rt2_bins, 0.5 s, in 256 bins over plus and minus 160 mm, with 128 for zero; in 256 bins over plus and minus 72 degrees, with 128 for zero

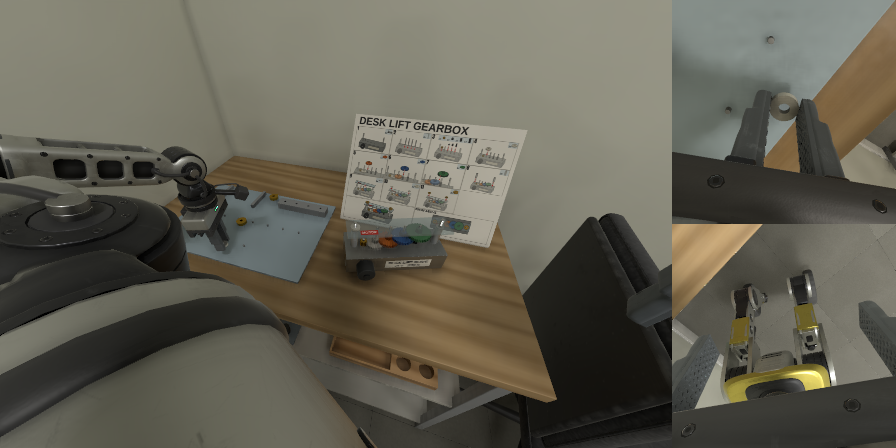R 300 -100 324, 0 0 -100, 0 -100 0, 110. L 165 531 50, 0 0 -100, -67 -75 0, 21. Base. Head 45 43. Camera 98 59 466, 52 52 -68, 71 -71 0

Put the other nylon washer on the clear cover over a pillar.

0 128 128 128 128 128 128 0 179 77 165 128 128 128 212 128 128 128 128 128
